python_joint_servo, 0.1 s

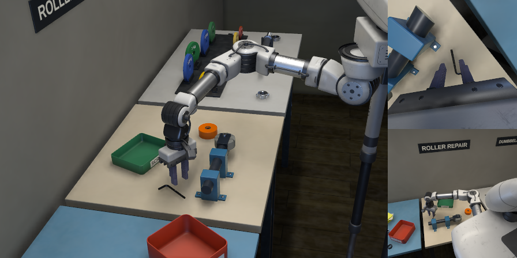R joints 31 96 -98 91 -84 82 -75, 783 129 68, 1 0 -100, 72 69 1, 32. Torso joints 672. Base. Camera 674 1361 984, 4 -86 -52, -100 -2 -5
arm.servo_j([0.550, 1.681, -1.710, 1.585, -1.471, 1.424, -1.309])
arm.gripper.move(0.032)
torso.move(0.672)
base.move(0.000, 0.000, 0.000)

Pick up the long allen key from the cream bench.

arm.servo_j([0.549, 1.679, -1.713, 1.584, -1.473, 1.422, -1.304])
